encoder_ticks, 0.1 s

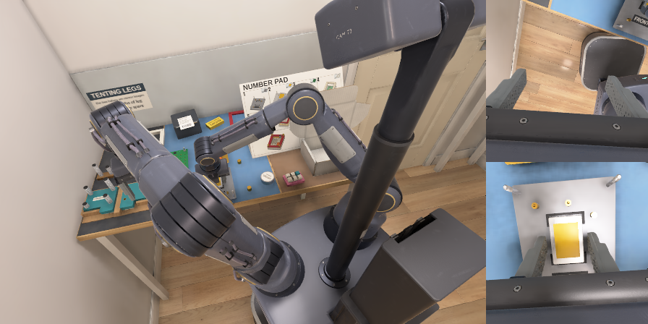R joints -48 58 9 75 -39 65 89, 428 181 877, 26 -8 -96, -27 -96 0, 50. L joints 25 -7 12 91 -18 91 -17, 323 378 1082, -1 0 -100, -5 -100 0, 100. Torso joints 428. Base. Camera -192 301 1590, 66 -25 -71, -45 -89 -10
1499,2708,2147,2900,1609,2783,3060,50,2334,1964,2184,3088,1842,3087,1854,100,428,0,0,2048

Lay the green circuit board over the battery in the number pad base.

1499,2707,2147,2899,1609,2783,3059,50,2307,2056,2215,3066,1821,3038,1909,100,428,0,0,2048
